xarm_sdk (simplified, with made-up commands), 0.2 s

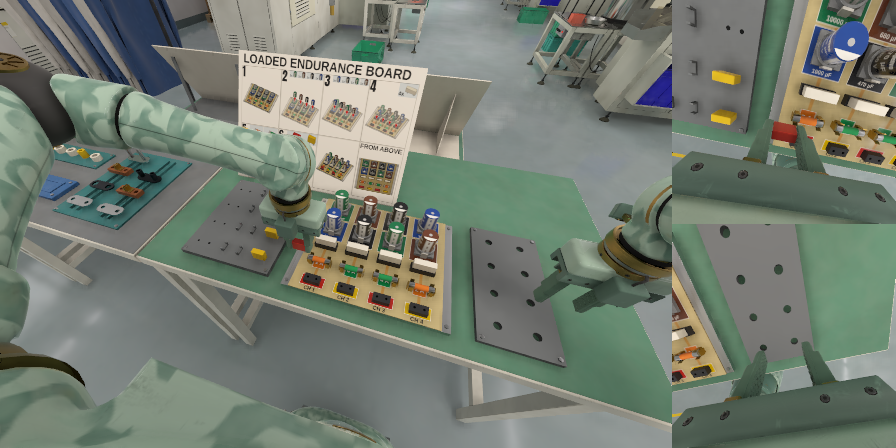R 418 -284 103, 0 0 -100, 0 -100 0, 49. L 416 187 68, 1 1 -100, 1 -100 -1, 30. Base. Head 17 50. Camera 145 23 495, 62 19 -76, 29 -96 0
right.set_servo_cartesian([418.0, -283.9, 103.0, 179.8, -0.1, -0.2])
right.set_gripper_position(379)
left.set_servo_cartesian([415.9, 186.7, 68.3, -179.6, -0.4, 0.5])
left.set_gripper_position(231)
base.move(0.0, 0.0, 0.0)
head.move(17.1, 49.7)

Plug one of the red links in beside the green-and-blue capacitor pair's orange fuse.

right.set_servo_cartesian([418.1, -284.2, 102.9, 179.8, -0.1, -0.2])
left.set_servo_cartesian([380.0, 155.3, 64.9, -179.8, -0.1, 0.5])
left.set_gripper_position(0)
base.move(0.0, -0.2, 0.0)
